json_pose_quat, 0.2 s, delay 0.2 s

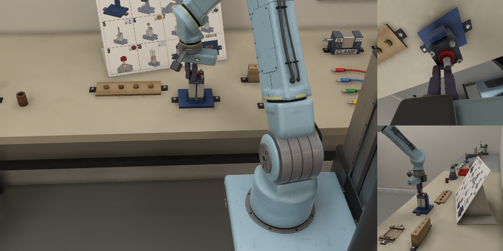R 257 -435 111, 0 0 -100, -96 26 0, 7. Camera 323 706 901, -4 -75 -66, -100 5 1
{"arm": {"position": [0.257, -0.435, 0.111], "rotation": [0.001, 0.607, -0.795, 0.000], "gripper": 0.007}}

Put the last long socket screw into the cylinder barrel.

{"arm": {"position": [0.259, -0.436, 0.109], "rotation": [0.001, 0.399, -0.917, 0.000], "gripper": 0.000}}
